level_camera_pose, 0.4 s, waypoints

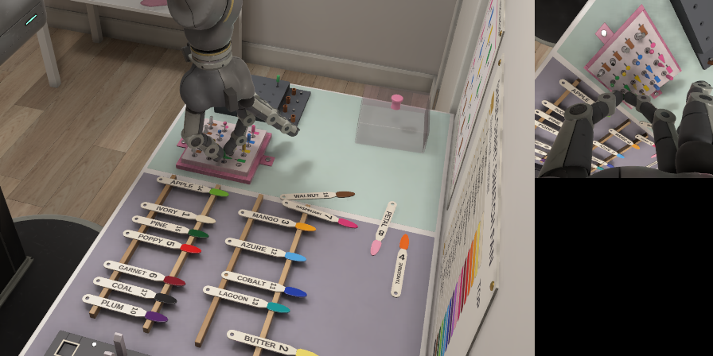R -57 684 815, 7 100 4, 88 -8 48, 0, tips 0 -13 176, 30 114 166, 0 10 178, -30 118 163. Base. Camera 739, 2 68 73, 100 -3 0
R486671454507600504588492548000t500500500i500500500m500500500r500500500 B500500500

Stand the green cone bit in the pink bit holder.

R486672454507600504588492548000t500502499i500505495m500497499r500502499
